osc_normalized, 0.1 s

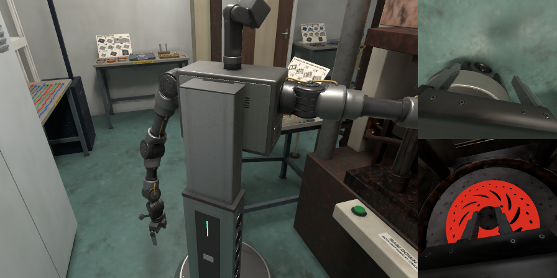R 398 -981 953, 55 -50 -67, -67 -74 1, 33. L -22 384 388, 0 0 -100, 98 18 0, 110. Base. Camera -808 -338 1549, 78 40 -48, 44 -90 -2

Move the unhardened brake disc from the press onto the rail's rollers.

[-0.001, 0.001, 0.033, 0.000, 0.000, 0.000, 0.19, 0.000, 0.000, 0.000, 0.000, 0.000, 0.000, -1.00, 0.000, 0.000, 0.000]
